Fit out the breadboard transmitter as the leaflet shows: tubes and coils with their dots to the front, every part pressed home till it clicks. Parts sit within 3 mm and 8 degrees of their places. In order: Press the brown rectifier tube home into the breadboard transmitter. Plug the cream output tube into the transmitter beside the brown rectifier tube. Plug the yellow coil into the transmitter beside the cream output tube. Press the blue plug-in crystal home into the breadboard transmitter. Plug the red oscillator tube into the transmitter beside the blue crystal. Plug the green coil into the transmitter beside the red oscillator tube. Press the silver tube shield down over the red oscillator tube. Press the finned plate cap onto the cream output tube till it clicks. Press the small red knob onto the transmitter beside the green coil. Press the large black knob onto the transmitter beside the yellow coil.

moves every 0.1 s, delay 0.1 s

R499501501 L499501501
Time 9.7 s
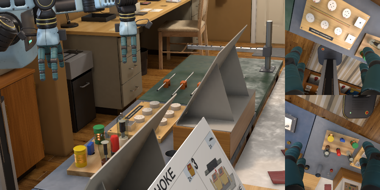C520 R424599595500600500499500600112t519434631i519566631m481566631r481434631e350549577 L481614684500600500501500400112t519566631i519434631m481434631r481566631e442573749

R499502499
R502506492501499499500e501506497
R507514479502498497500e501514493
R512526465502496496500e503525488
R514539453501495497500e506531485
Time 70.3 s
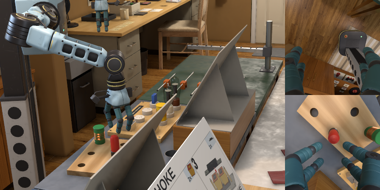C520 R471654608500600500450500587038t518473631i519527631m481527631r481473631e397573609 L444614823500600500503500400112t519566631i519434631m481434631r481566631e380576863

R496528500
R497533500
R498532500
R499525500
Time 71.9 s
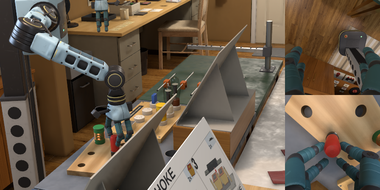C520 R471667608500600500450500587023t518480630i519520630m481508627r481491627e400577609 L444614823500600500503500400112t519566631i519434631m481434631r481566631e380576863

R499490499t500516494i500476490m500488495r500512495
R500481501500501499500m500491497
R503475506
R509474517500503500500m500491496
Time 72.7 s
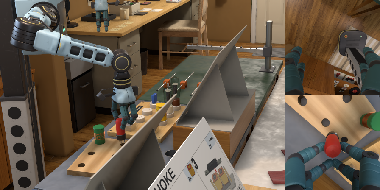C520 R479655621500600499456501590023t518481630i519520630m481505627r481494626e403578609 L444614823500600500503500400112t519566631i519434631m481434631r481566631e380576863

R533495562501509500500e550535511
R531497563501509500500
R528496565500509500500
R524497566500509499500
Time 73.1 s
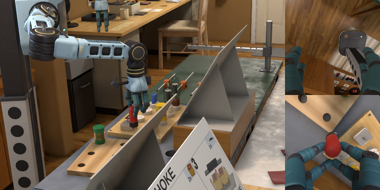C520 R489653642500600500466500594023t518481630i519520630m481505627r481494626e415587612 L444614823500600500503500400112t519566631i519434631m481434631r481566631e380576863

R521497568500509499500
R517497568500509499500
R513497569501509500500
R509498570501509500500
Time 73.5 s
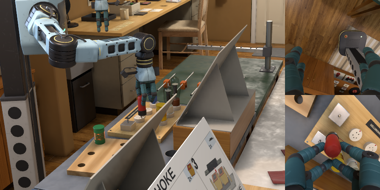C520 R496652664500600499475501597023t518481630i519520630m481505627r481494626e429595619 L444614823500600500504500400112t519566631i519434631m481434631r481566631e380576863

R507500570501510500500
R506503566501509499500
R505507559501508499500
R503511546501506499500
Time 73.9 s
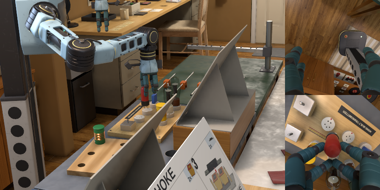C520 R498652686500600499486501599022t518481630i519520630m481505627r481494626e441601629 L444614823500600500504500400112t519566631i519434631m481434631r481566631e380576863

R501515531
R500514517
R499510506500501500500
hold
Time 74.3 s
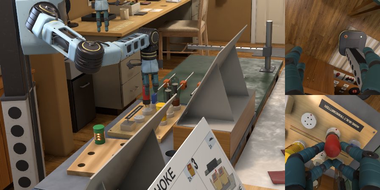C520 R499656695500600500489500599023t518481630i519520630m481505627r481494626e444604635 L444614823500600500504500400112t519566631i519434631m481434631r481566631e380576863

R498502499
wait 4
R499500498
hold
hold
R499503498502499500500
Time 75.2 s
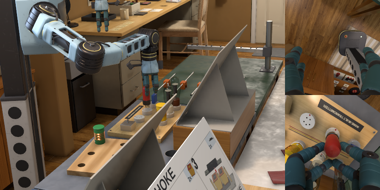C520 R499656695500600499489501599023t518481630i519520630m481505627r481494626e445604635 L444614823500600500504500400112t519566631i519434631m481434631r481566631e380576863

R499506498502497500500
R499508498
R499508498
R499509498
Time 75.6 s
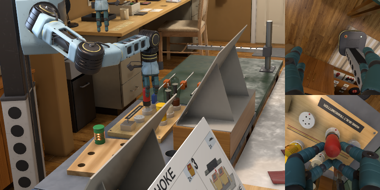C520 R499658695500600501487499599023t518481630i519520630m481505627r481494626e444604635 L444614823500600500504500400112t519566631i519434631m481434631r481566631e380576863

R498510498501500500500
R498508498
hold
hold
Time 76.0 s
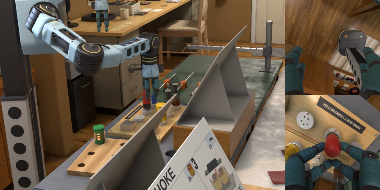C520 R499660695499600502487498599023t518481630i519520630m481505627r481494626e444605635 L444614823500600500504500400112t519566631i519434631m481434631r481566631e380576863

R499501498500500500500
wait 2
R498504499t500523490i500464481m500481487r500520488
R498506499t500530484i500456470m500472478r500528479
R498508499t500530484i500455469r500529478
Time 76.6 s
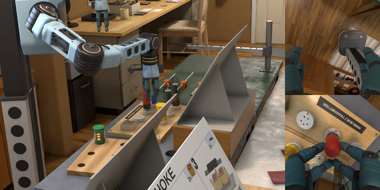C520 R499661695499600501486498599022t518481630i519520630m481505626r481495626e444605635 L444614823500600500504500400112t519566631i519434631m481434631r481566631e380576863

R499509498t500531484m500471478
R499510498
R498511498i500455468
R498514498
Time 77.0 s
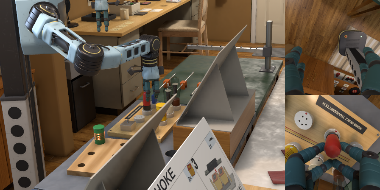C520 R499662695499600502487498599021t518482630i519519630m481505626r481495626e444606636 L444614823500600500504500400112t519566631i519434631m481434631r481566631e380576863

R499515498
R499515498
hold
hold
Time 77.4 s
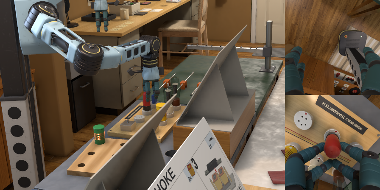C520 R499663695499600501486498599021t518482629i519519630m481505626r481495626e444606636 L444614823500600500503500400112t519566631i519434631m481434631r481566631e381576863

hold
R498508497
R498502497
R498499498
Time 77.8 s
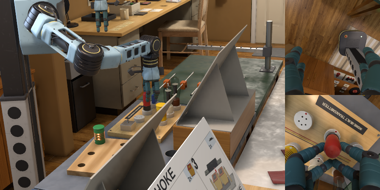C520 R499663695498600501486498599021t518482629i519519630m481505626r481495626e444606636 L444614823500600500503500400112t519566631i519434631m481434631r481566631e381576863

R498497498
R498497498
R498497498
hold
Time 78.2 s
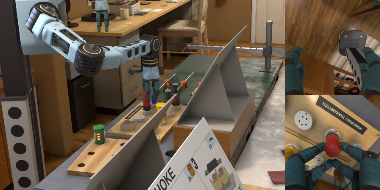C520 R499662695499600501487499599021t518482630i519519630m481505626r481495626e444606635 L444614823500600500504500400112t519566631i519434631m481434631r481566631e380576863

hold
R498500498t500517493i500474488m500484490r500516490
R498501498t500499500i500499500m500501500r500501500
Rt500498500i500502500m500502500r500498500
Rt500496500i500504500m500504500r500496500
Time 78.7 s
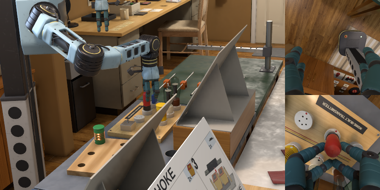C520 R499662695500600501487498599024t518481630i519521631m481506627r481494626e444606635 L444614823500600500504500400112t519566631i519434631m481434631r481566631e380576863

R499495498t500493500i500507500m500512502r500487502
R499487498t500491500i500507499m500515503r500485503
R498473498t500495501i500504500m500515504r500485504
R497462496t500499501i500501500m500511503r500489503
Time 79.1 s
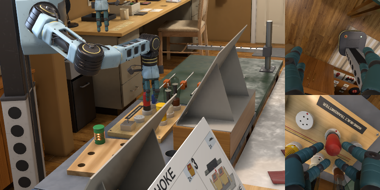C520 R499659695499600501487499599038t518473630i519528631m481517629r481483628e444605635 L444614823500600500504500400112t519566631i519434631m481434631r481566631e380576863

R494454488500498500500m500507502r500493502
R490453478500496500500i500499500
R483464463500492500500
R478479451500489500500r500498500
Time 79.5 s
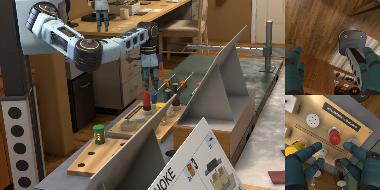C520 R498645691500600501484499599038t518473631i519528631m481526631r481475631e442599630 L444614823500600499504499400112t519566631i519434631m481434631r481566631e380576863

R473496442500488501500m500501500
R470508439500487501500
R467514439500486501500
R464517441500486500500
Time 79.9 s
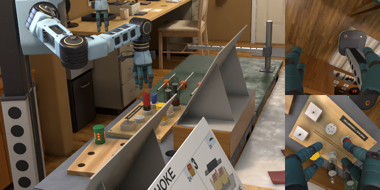C520 R490643674500600501471499596038t518473631i519528631m481527631r481473631e427593618 L444614823500600499504499400112t519566631i519434631m481434631r481566631e380576863

R459518444499486500500
R456518446499486500500
R453518449499486500500
R451518451500486501500
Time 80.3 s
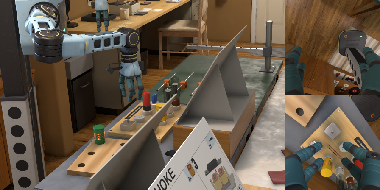C520 R478648656500600501456500590038t518473631i519528631m481527631r481473631e409583610 L444614823500600499503499400112t519566631i519434631m481434631r481566631e380576863

R449518453500486500500
R449517455500487500500
R453515459500488500500
R459513465500490501500e477480504
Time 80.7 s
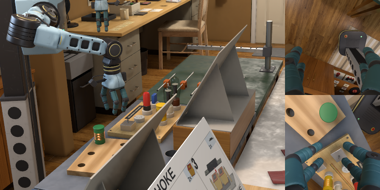C520 R462653641501600500443500582038t518473631i519528631m481527631r481473631e393568610 L444614823500600500503500400112t519566631i519434631m481434631r481566631e380576863

R468511473500492501500e485490503
R477509480500494500500
R486506488
hold
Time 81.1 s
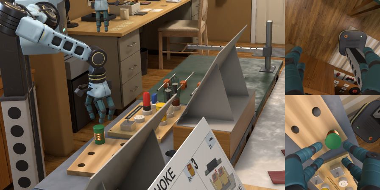C520 R452656633501600501436500577038t518473631i519528631m481527631r481473631e386563611 L444614823500600500503500400112t519566631i519434631m481434631r481566631e380576863

hold
hold
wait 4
R498503499
hold
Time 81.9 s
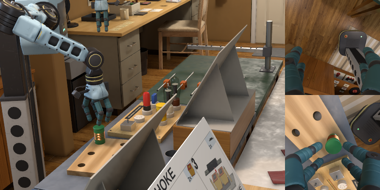C520 R451657632501600500435500576038t518473631i519528631m481527631r481473631e385563612 L444614823500600500503500400112t519566631i519434631m481434631r481566631e380576863

hold
hold
hold
R499508499
R498515499
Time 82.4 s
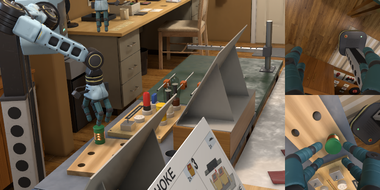C520 R451657633501600500435500576038t518473631i519528631m481527631r481473631e386563611 L444614823500600500503500400112t519566631i519434631m481434631r481566631e380576863

R498523499
R498527499
R498525499
R498520499
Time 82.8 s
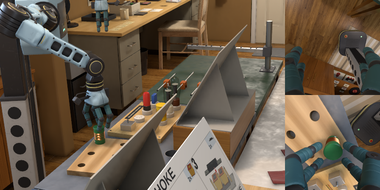C520 R451665633500600500435500576038t518473631i519528631m481527631r481473631e389566610 L444614823500600500503500400112t519566631i519434631m481434631r481566631e380576863

R498513499
hold
hold
hold
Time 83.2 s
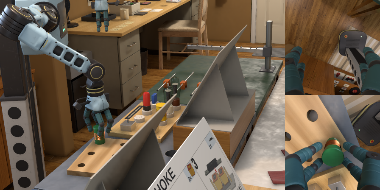C520 R451667633501600500435500576038t518473631i519528631m481527631r481473631e391567610 L444614823500600500503500400112t519566631i519434631m481434631r481566631e380576863

hold
Rt501512500i500489500m500488500r500511500
hold
Rt500512500i500489500m500488500r500511500
Ri500496500m500495500r500505500
Rt500500499i500501500m500501500r500504500
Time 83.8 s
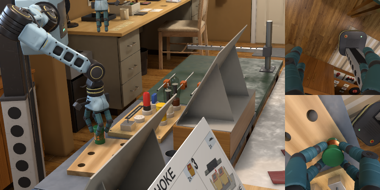C520 R451667633501600500435500576018t519484632i519518631m481517632r481483631e391567610 L444614823500600500503500400112t519566631i519434631m481434631r481566631e380576863

Rt500503498i500497499m500495498
Rt500508497i500489496m500487495r500510496
Rt500513496i500481493m500480492r500515494
R499498498t500510497i500485495m500484494r500512495
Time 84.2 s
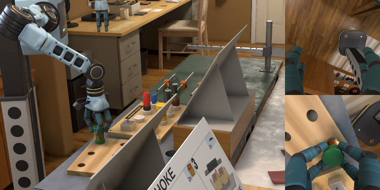C520 R451667633501600500435500576016t519485631i519517631m481516631r481485631e391567610 L444614823500600500503500400112t519566631i519434631m481434631r481566631e380576863

R499491499i500487496
R500480500
R502468503500502501500m500486495
R509461510500506500500
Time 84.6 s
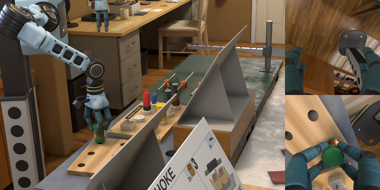C520 R451663633501600500435500576015t519486631i519516631m481515631r481485630e388565611 L444614823500600500503500400112t519566631i519434631m481434631r481566631e380576863

R518460522500512501500t499510496i500485494m500484494r500513495
R527465533500517500500t499512495i500483493m500482492r500515493
R533474540501521500500t499513495i500482492m500481492r500517493
R536483544501523500500
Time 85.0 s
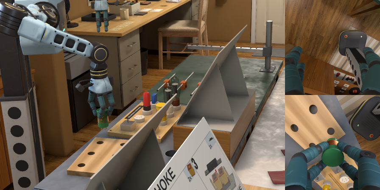C520 R458651641500600500446500584014t519486631i519516631m481515631r481486630e391568610 L444614823500600500503500400112t519566631i519434631m481434631r481566631e380576863

R537490546501524500500i500482492m500481491
R538493547500524500500
R538495547500524499500e572554513
R538499547500524499500e573552521
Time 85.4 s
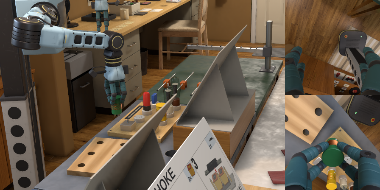C520 R470647656499600500470500595014t519486631i519516631m481515631r481486630e407582610 L444614823500600500503500400112t519566631i519434631m481434631r481566631e380576863

R538504547501524499500
R533513542501522500500
R528523535501518499500
R519528525500513499500
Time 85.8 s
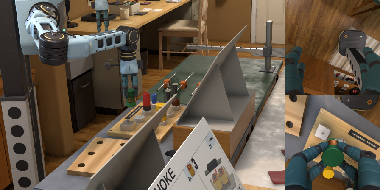C520 R482648671499600500496500600014t519486631i519516631m481515631r481486630e424594616 L444614823500600500504500400112t519566631i519434631m481434631r481566631e380576863

R510528514
R503521505
hold
hold
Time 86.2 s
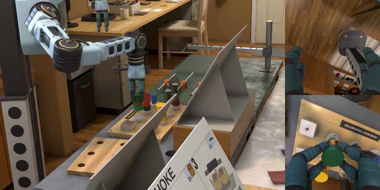C520 R486656676500600500504500600014t519486631i519516631m481515631r481486630e428598620 L444614823500600500504500400112t519566631i519434631m481434631r481566631e380576863

Rt499508497i500488495m500487495r500511496
R499502498
hold
R499502498t499509497
R499504498500495500500
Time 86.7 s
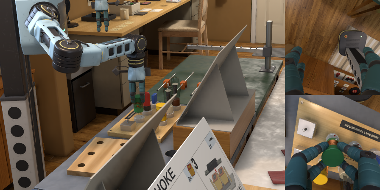C520 R486656676500600500504500600014t519485631i519516631m481515631r481486631e428598620 L444614823500600500504500400112t519566631i519434631m481434631r481566631e380576863

R499506498501491500500
R499508498501491500500
R499509498
R499510498500497500500
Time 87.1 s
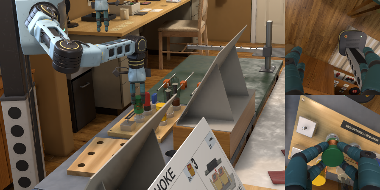C520 R487658676500600500496499600014t519485631i519516630m481515631r481486631e428599620 L444614823500600500504500400112t519566631i519434631m481434631r481566631e380576863

R499511498
R499509498
hold
hold
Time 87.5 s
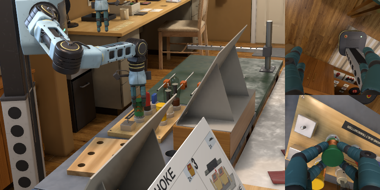C520 R487661676500600500495500600014t519485631i519516630m481515631r481486631e428600620 L444614823500600500504500400112t519566631i519434631m481434631r481566631e380576863

hold
hold
R498503498
R498505498
R498507498
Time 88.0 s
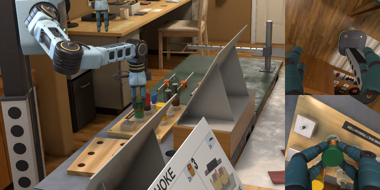C520 R487662676500600500495500600014t519485631i519516630m481515631r481486631e428600620 L444614823500600500504500400112t519566631i519434631m481434631r481566631e380576863

R499508499
R499509499
R499511498i501487495m501486495r501513495
R499513498t499511496i501485494m501484494r501514494
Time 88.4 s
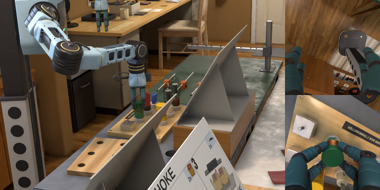C520 R487663676500600500495500600014t519485631i519516630m481515631r481486630e428600620 L444614823500600500504500400112t519566631i519434631m481434631r481566631e380576863

R499514498t499512495i501483493m501482492r501516492
R499514498t500513495i500482493m500481492r500517493
hold
R499513497
hold
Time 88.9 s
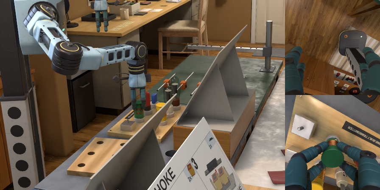C520 R487663676500600500494500600013t520486630i519515630m481514630r481486630e428601621 L444614823500600500503500400112t519566631i519434631m481434631r481566631e381576863

hold
R499508497
R499503497
R499500497
R499498498
R499498498
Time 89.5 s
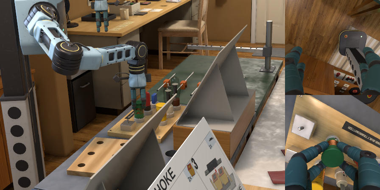C520 R487663676500600500494500600014t520486630i519516630m481515630r481486630e428600620 L444614823500600500503500400112t519566631i519434631m481434631r481566631e381576863

hold
hold
R499501498t499509497i500486495m500485494r500512495
R499502498t500503499i500495498m500495498r500504498
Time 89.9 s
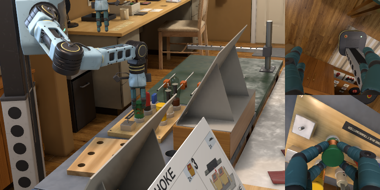C520 R487663676500600500494500600014t520486631i519516631m481515631r481486630e428600620 L444614823500600500504500400112t519566631i519434631m481434631r481566631e380576863

Rt500499500i500501500m500501500r500499500
Rt500497500i500503500m500503500r500497500
R499501498t500495500i500505500m500505500r500495500
R499499498t499488500i500512500m500511500r500488500
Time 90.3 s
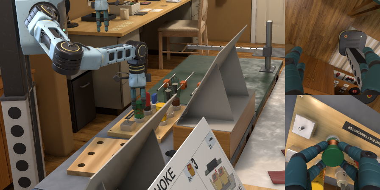C520 R487663676500600500494500600020t520483631i519519631m481518631r481483631e428600620 L444614823500600500504500400112t519566631i519434631m481434631r481566631e380576863

R499494498t499488500i500513500m500513500r500488500
R498487499t499493500i500509500m500508500r500492500
R498476499i500502500m500503500
R498466499i500498500m500499500
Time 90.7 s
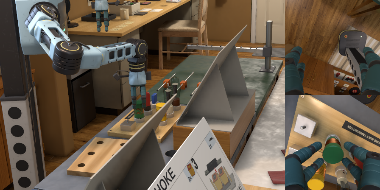C520 R487659676500600500494500600041t519473631i519530631m481528631r481473631e428599620 L444614823500600500504500400112t519566631i519434631m481434631r481566631e380576863

R499456498
R498449498
R498450497
R498455498i500499500
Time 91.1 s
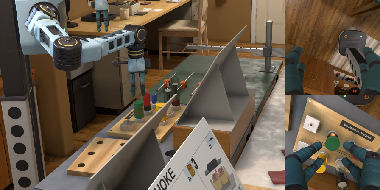C520 R487643676500600500495500600039t519473631i519528631m481527631r481473631e429595619 L444614823500600500504500400112t519566631i519434631m481434631r481566631e380576863

R499466498
R499476498
R499487498
hold
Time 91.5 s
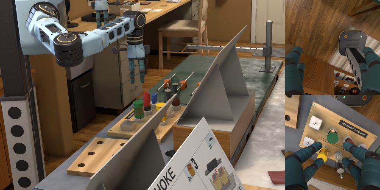C520 R487633676500600500495500600038t519473631i519527631m481527631r481473631e430592619 L444614823500600500504500400112t519566631i519434631m481434631r481566631e380576863

hold
hold
hold
B501497500
B504489500
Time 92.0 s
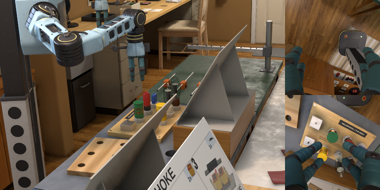C520 R487633676500600500495500600038t519473631i519527631m481527631r481473631e430592619 L444614823500600500504500400112t519566631i519434631m481434631r481566631e380576862

B508478500
B513466500
B517455500
B521446502
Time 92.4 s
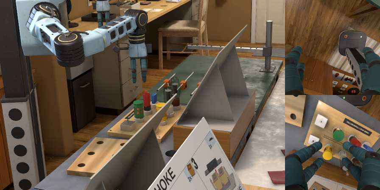C520 R490633666500600500495500600038t519473631i519527631m481527631r481473631e436592607 L448614813500600499504499400112t519566631i519434631m481434631r481566631e386576851

B521438499
B522437499
B523439499
B523442500
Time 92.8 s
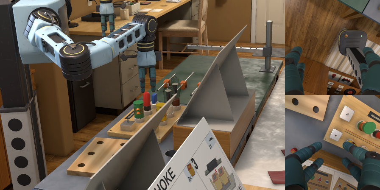C520 R501634638499600501495499600038t519473631i519527631m481527631r481473631e449594583 L458614784499600501502501400112t519566631i519434631m481434631r481566631e395576824

B522446500
B518452500
B514461500
B510472500
